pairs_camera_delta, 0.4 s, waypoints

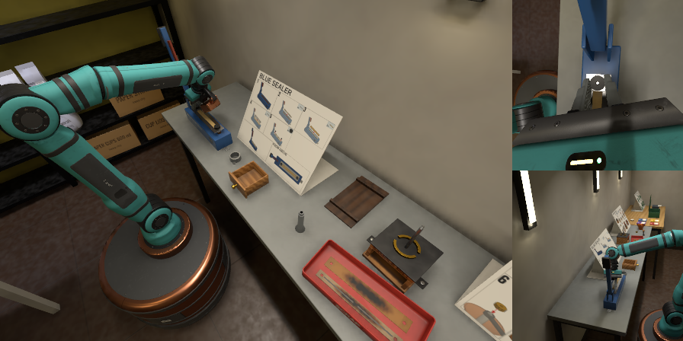R -279 -304 1143, -30 36 88, 64 -61 47, 24. Base. Camera 710, -9 -67 -74

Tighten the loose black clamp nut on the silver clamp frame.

position x=-2 y=+2 z=-1 rotation rx=+4.4 ry=+33.7 rz=+37.5 grip=-24 | base forward=+0 left=+0 turn_left=+0.0
